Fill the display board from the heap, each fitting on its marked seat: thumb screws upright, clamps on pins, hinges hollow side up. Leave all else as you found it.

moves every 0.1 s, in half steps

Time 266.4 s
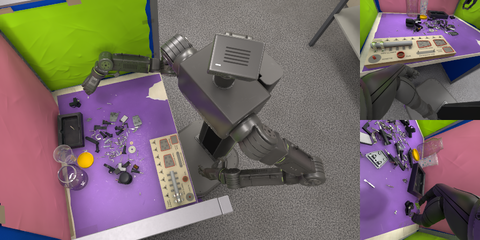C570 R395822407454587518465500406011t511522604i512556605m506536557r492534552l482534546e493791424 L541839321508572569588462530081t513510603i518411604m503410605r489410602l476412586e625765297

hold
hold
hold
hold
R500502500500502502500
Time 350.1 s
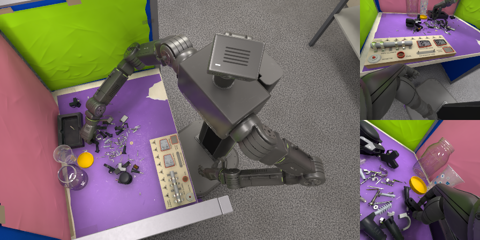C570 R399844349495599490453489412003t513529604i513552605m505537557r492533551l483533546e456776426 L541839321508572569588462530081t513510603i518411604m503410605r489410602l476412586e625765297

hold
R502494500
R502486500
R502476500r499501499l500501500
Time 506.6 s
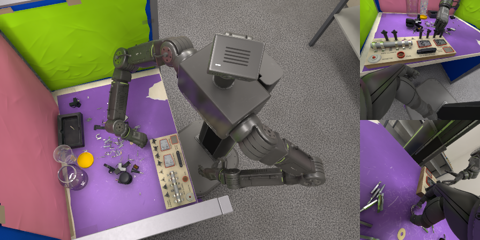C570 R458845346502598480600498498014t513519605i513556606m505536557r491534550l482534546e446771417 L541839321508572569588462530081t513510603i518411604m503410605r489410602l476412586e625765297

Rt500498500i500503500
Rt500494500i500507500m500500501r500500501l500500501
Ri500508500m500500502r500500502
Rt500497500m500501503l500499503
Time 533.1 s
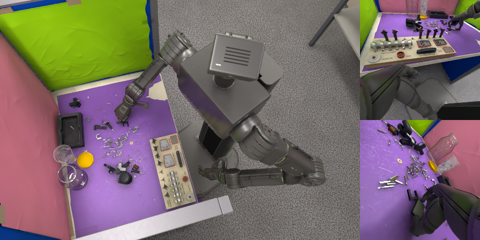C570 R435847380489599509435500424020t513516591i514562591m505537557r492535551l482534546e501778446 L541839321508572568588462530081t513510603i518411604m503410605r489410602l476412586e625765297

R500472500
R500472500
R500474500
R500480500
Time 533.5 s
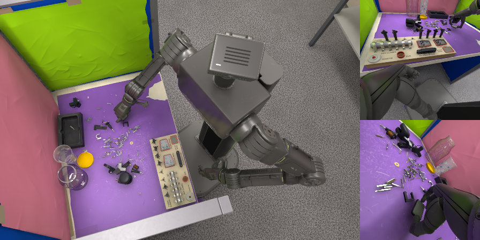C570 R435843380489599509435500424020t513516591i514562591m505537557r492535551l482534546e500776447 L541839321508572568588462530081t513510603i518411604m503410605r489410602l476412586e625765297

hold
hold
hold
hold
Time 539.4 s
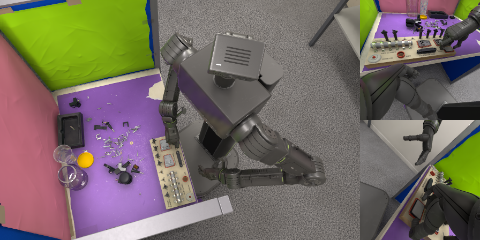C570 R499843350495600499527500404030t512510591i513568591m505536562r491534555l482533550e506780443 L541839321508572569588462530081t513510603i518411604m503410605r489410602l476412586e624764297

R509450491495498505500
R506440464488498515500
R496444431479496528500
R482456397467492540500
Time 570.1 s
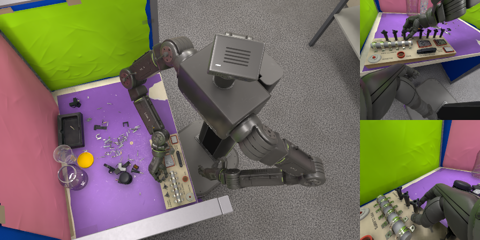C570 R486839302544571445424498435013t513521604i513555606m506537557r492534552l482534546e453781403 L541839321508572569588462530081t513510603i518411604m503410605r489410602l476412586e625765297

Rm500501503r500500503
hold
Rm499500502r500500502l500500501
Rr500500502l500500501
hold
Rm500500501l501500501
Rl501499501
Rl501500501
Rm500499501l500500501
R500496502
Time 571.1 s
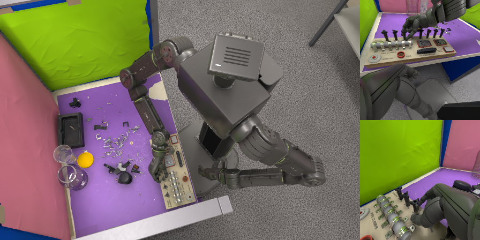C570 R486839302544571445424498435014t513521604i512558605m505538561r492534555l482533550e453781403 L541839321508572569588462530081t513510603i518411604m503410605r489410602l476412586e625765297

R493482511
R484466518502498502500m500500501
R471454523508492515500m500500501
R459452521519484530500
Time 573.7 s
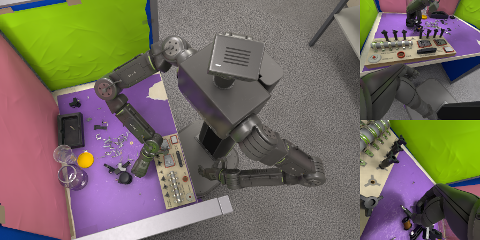C570 R459837311466594508477500403009t513524604i513555605m505537562r492534555l482533550e434758379 L541839321508572569588462530081t513510603i518411604m503410605r489410602l476412586e624764297

R492556503t500505499i500495499m500500498r500500498l500500499
R496546502t500501500i500499500m500501500r501500500l501500500e513518495
R500530502t500499500i500501500m500501501
Rr500500501
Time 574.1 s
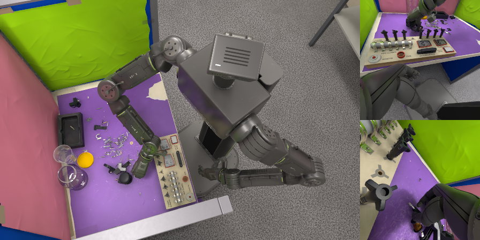C570 R457845311467594507478500402007t513526604i513554605m505537562r492534555l482533550e436761378 L541839321508572569588462530081t513510603i518411604m503410605r489410602l476412586e624764297

hold
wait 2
Rt500504500i500497500
hold
Ri500496500
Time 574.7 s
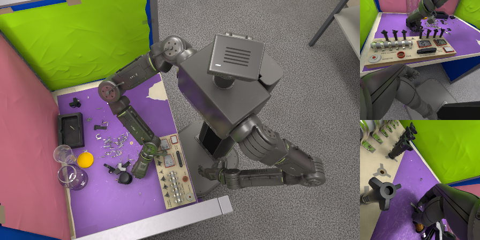C570 R458846311467594507478500402007t513526604i513554605m505537563r492534555l483533550e436761378 L541839321508572569588462530081t513510603i518411604m503410605r489410602l476412586e624764297

Rt500503500i500496500
Rt500503500i500496500
Ri501496500
Rt500503500i501495500
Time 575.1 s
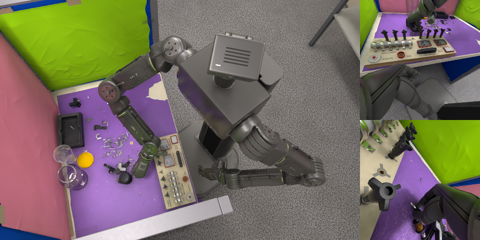C570 R458846311467594507478500402002t513529604i513551606m505537563r492534555l483533550e436761378 L541839321508572569588462530081t513510603i518411604m503410605r489410602l476412586e624764297

Rt500501500i501497500
Rt500503499i501495498m500500499
Rt500505498i501493497m500500497r500500498l500500498
hold
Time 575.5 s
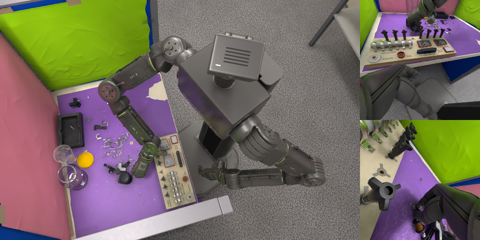C570 R458846311467594507478500402001t513529604i513549605m505537561r492534554l482533549e436761378 L541839321508572569588462530081t513510603i518411604m503410605r489410602l476412586e624764297

Rt501506499i501494499m500500497r500500497
Rt500505499i500496499m500500497l500500498
Rr500500498
Rr500501498l500501499
Rl500501499
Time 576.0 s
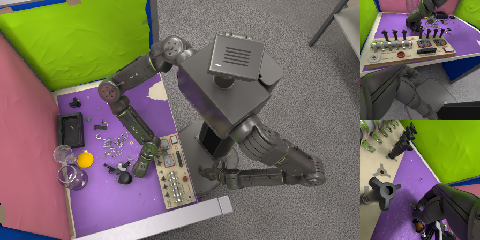C570 R458846311467594507478500402001t513530604i513549605m505537558r492534551l482533547e436761378 L541839321508572569588462530081t513510603i518411604m503410605r489410602l476412586e624764297

R500498502
R500494502
R500484502
R500474500
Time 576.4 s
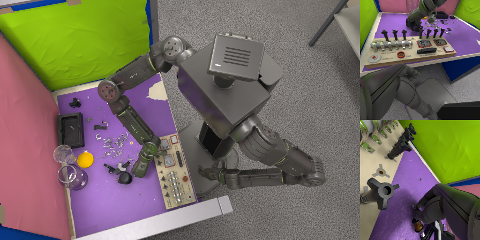C570 R457845311467594507479500402001t513530604i513549605m505537558r492535551l482534546e436761379 L541839321508572569588462530081t513510603i518411604m503410605r489410602l476412586e624764297

R500466500
R500460500
R502466502
R502476502
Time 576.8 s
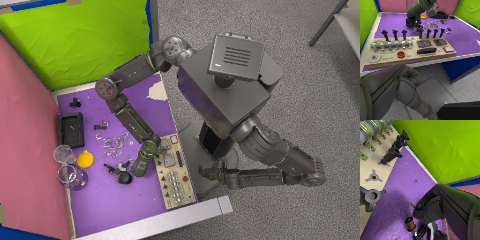C570 R458839311467594507479500402001t513530604i513549605m505537558r492535551l482534546e434758379 L541839321508572569588462530081t513510603i518411604m503410605r489410602l476412586e624764297

hold
hold
hold
hold
R510500487500502500500
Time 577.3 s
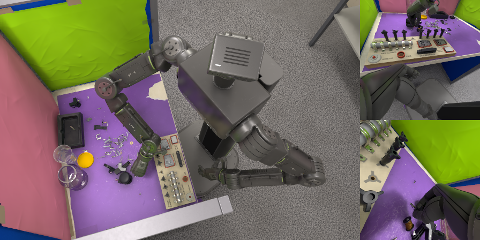C570 R457838311467594507478500402001t513530604i513549605m505537558r492535551l482534546e434758380 L541839321508572569588462530081t513510603i518411604m503410605r489410602l476412586e624764297

R520500470e512506463
R532498447500504500500e525512443
R541498428500506502500e535516426
R551498411500506502500e548520415
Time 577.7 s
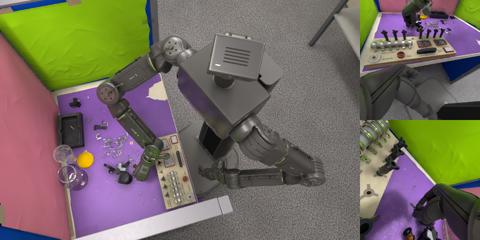C570 R461838304467594508477500403001t513530604i513549605m505537558r492535551l482534546e436759373 L541839321508572569588462530081t513510603i518411604m503410605r489410602l476412586e625764297

R558498400500508502500t502505499e559522408
R560500398500508500500e565522409
R557504406e568522417
R548514421498506500500e564520433
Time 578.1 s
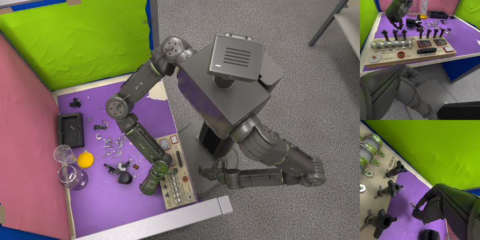C570 R470839289467594510473501404001t514530605i513549605m505537558r492535551l482534546e446763359 L541839321508572569588462530081t513510603i518411604m503410605r489410602l476412586e625765297

R537522440t500506498i501495499m500500499
R524530465i501494499
R512532483t500507497i501493498m500500498r500500499l500500499
R505524495500500500500t500507498
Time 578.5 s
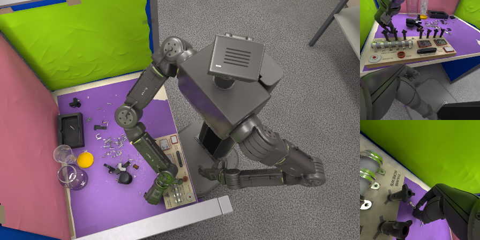C570 R474843281467594510471500404000t514530604i513549606m505537557r492535551l482534546e454766352 L541839321508572569588462530081t513510603i518411604m503410605r489410602l476412586e625765297

Rt500505499i501495499
hold
Rm500500501
Rr500500501l501500501
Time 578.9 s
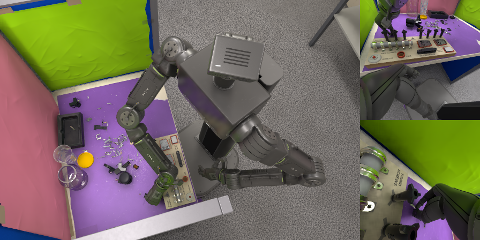C570 R474845281467594510471500404001t513530605i514550606m506537556r492535550l482534545e455767352 L541839321508572569588462530081t513510603i518411604m503410605r489410602l476412586e625765297

hold
Rt500503499i500496499
Rt500501500i500499500r500500499l500500499
Rt500499500i500501500m500500499r500500499
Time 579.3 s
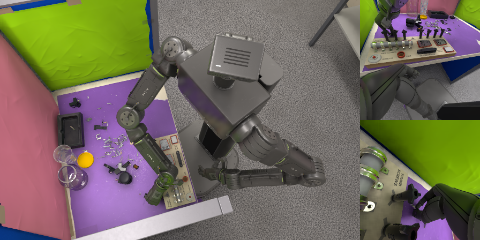C570 R474845281467594510471500404001t513530605i513550606m506537557r492534550l482534545e455767352 L541839321508572569588462530081t513510603i518411604m503410605r489410602l476412586e625765297

Rt500499500i500501500
Rt500498500i500502500
Rt500497500i500503500
Rt500494500i500506500m500500501r500500501l500500501
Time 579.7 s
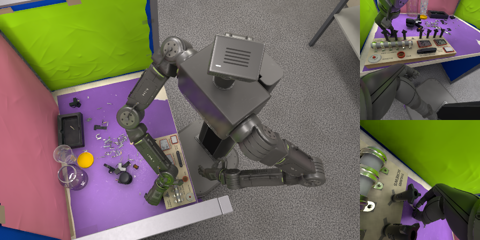C570 R474845281467594510471500404005t513527605i513553606m506537556r492534550l482534545e455767352 L541839321508572569588462530081t513510603i518411604m503410605r489410602l476412586e625765297

Ri500505499m500499503r500500502l500499503
Ri499503499m500499504
Rm500500504l500500503
Rm500499503r500500502
Rm500500502
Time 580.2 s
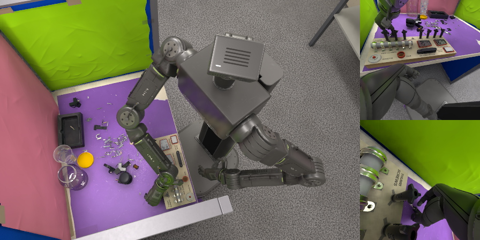C570 R474845281467594510471500404011t513523605i513557605m506536561r492534553l482533549e455767352 L541839321508572569588462530081t513510603i518411604m503410605r489410602l476412586e625765297

Rm500500502l500500501
Ri500499500r500500502
R502496502t499500500
R508478501l501500501
R510460499498500498500
R500448502494500481500
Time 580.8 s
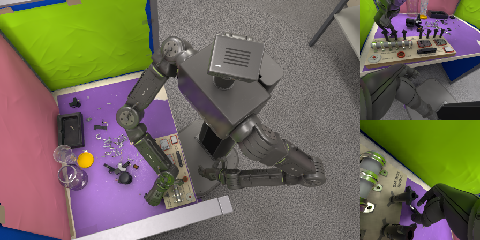C570 R475843281467594510471500404011t512523605i513556605m506536562r492534555l482533550e454766352 L541839321508572569588462530081t513510603i518411604m503410605r489410602l476412586e625765297

R481446508488502462500
R458460515481502439500e418470579
R441472519475504425500r500499501e416472599
R435484521473504420500
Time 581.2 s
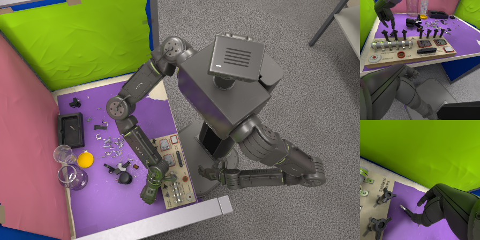C570 R472836282492600503470500405011t512523605i513556605m506536562r492534555l483533550e444762361 L541839321508572569588462530081t513510603i518411604m503410605r489410602l476412586e625765297

R439490521475504423500
R448492518477502435500
R456494513480502447500
R469494508486502464500
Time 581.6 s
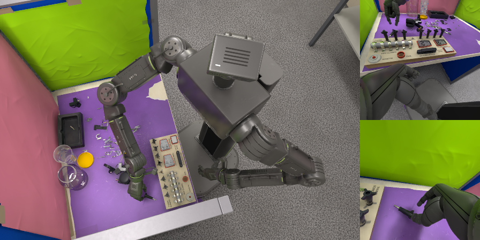C570 R464835284528596491469500405011t512523605i513556605m506536562r492533556l483533550e436759373 L541839321508572569588462530081t513510603i518411604m503410605r489410602l476412586e625764297

hold
hold
hold
hold
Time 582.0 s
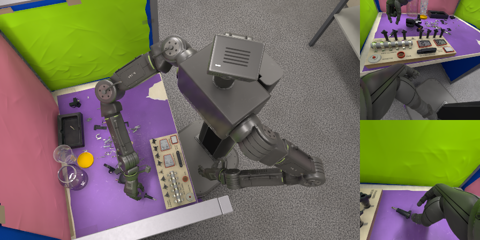C570 R462835284537592488468500405011t512523605i513556605m506536562r492533556l483533550e435758374 L541839321508572569588462530081t513510603i518411604m503410605r489410602l476412586e625764297

hold
R516510498502502502500
R533522494501502506500
R545536491501502506500
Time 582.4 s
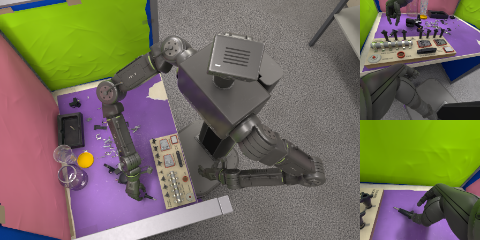C570 R465837284535593488468500405011t512523605i513556605m506536562r492533556l483533550e436759374 L541839321508572569588462530081t513510603i518411604m503410605r489410602l476412586e625764297

R548546489501502506500
R535548492502502504500
R523544497
R510530501
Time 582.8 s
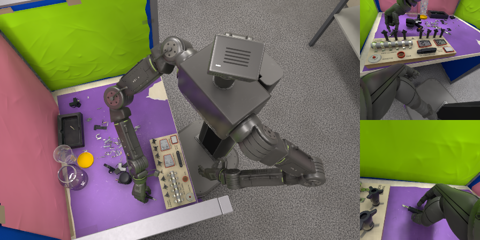C570 R470844282533594489467500406011t512523605i513556605m506536562r492533556l483533550e442766372 L541839321508572569588462530081t513510603i518411604m503410605r489410602l476412586e625764297

R504516502
R502506502
hold
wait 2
Rt500506500i500495500
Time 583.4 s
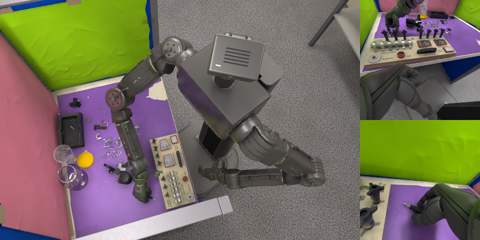C570 R470845282533594489467500406011t512523605i513556605m506536562r492533556l483533550e443768372 L541839321508572569588462530081t513510603i518411604m503410605r489410602l476412586e625765297

hold
Ri500494500
Rt501505500i501494500
Rt500505500i501494500
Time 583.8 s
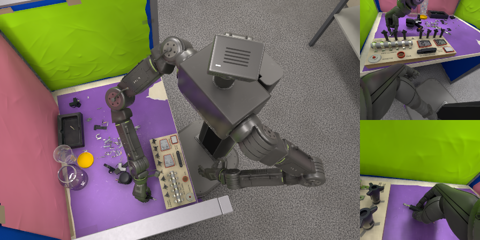C570 R470845282533594489467500406003t512528605i513551606m506537562r492533556l483533550e443768372 L541839321508572569588462530081t513510603i518411604m503410605r489410602l476412586e625764297

Rt501504499i501496499r500500499
Rt501507497i501493497m500500497r500500498l500500498
Rr500500497
Rt500510497i501490497l500500498
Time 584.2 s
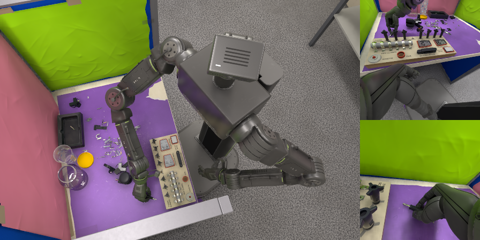C570 R470845282533594489467500406001t513529604i513549605m506537560r492533554l482533549e443768372 L541839321508572569588462530081t513510603i518411604m503410605r489410602l476412586e625765297

Rm500500497r500500497l500500498
Rl500500498
hold
Rm500500497r500501498l500500498
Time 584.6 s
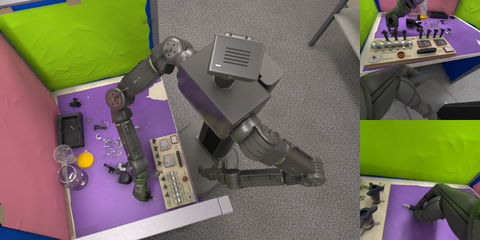C570 R470845282533594489467500406001t512530605i513549606m506537558r492533551l482533546e443768372 L541839321508572569588462530081t513510603i518411604m503410605r489410602l476412586e625764297

hold
R500496502
R500492502
R500484502t502509498r499501499l500501499
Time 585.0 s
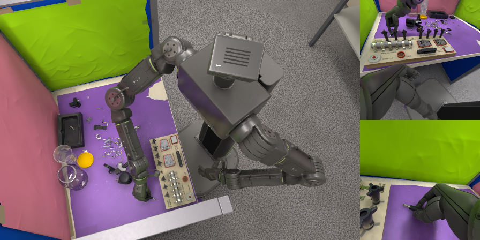C570 R470845282533594489467500406001t512530605i513549606m506537555r492534550l482533545e443768372 L541839321508572569588462530081t513510603i518411604m503410605r489410602l476412586e625764297

R500474502
R502466502
R502460502e481480504
R502464502e484480502
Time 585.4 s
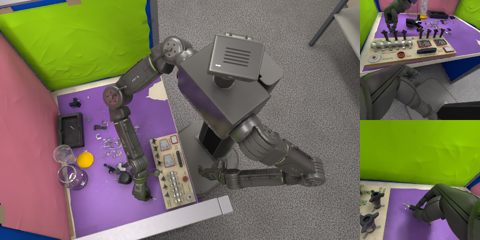C570 R470840282533594489467500406001t513530605i513549606m506537555r491535549l482534544e441766373 L541839321508572569588462530081t513510603i518411604m503410605r489410602l476412586e625765297

Re488484501
hold
hold
hold
hold
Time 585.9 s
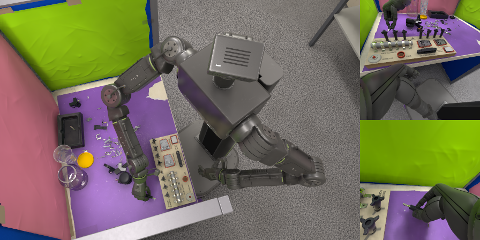C570 R470838282533594489467500406001t513530605i513549606m506537555r491535549l482534544e440764373 L541839321508572569588462530081t513510603i518411604m503410605r489410602l476412586e625765297

R495494489491492507500
R487488476482484514500
R476482467471474523500
R463476469464468534500
